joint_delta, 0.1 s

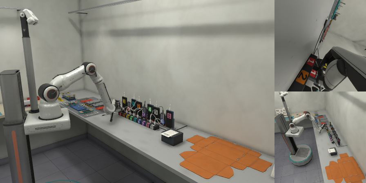R joints -22 61 99 -19 -74 -47, 717 401 848, 91 32 -25, -33 94 2, 0, tips 23 56 155, 26 74 157, 9 64 89, -15 61 79, -32 59 72. Torso joints 577. Base. Camera 148 -1640 1538, 32 92 -24, 94 -33 -1

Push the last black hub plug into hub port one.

R500497505501500497500t503509495i502490494m500500500r500500500l501500500 B500500500
